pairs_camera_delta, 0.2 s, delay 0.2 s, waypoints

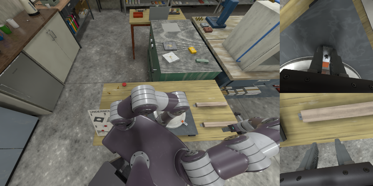R 691 291 738, 0 50 87, 99 -10 5, 42. L 173 288 847, 0 49 87, -74 -59 33, 21. Base. Head 34 60. Camera 941, 0 -50 -87

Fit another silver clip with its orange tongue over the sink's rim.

R: position x=+0 y=-1 z=+0 rotation rx=-0.2 ry=-0.4 rz=+0.3 | L: position x=+0 y=+0 z=-1 rotation rx=+0.0 ry=+0.2 rz=-0.1 grip=+14 | base forward=+0 left=+1 turn_left=+0.0 | head pan=-1.0 tilt=-0.1
